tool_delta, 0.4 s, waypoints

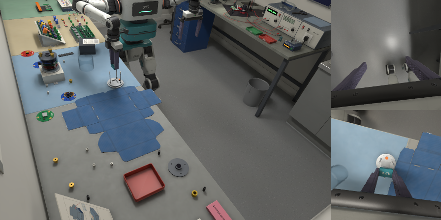R -213 806 1228, 0 100 0, 58 0 -82, 43. L 241 713 1529, 0 100 0, -86 0 -51, 128. Base. Camera 948, 8 68 73, 99 -11 0

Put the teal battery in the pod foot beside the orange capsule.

R499499560500500501490 L500499500 B500500500
